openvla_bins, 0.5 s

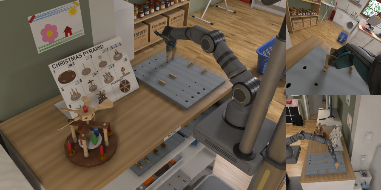R 154 -271 1709, -25 58 78, 71 -43 55, 0, tips 13 35 104, 20 45 105, 6 46 105. Base. Camera 971, 1 -78 -63

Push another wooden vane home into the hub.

127 126 123 127 124 130 0 128 128 128 128 128 128 128 128 128 128 128 128
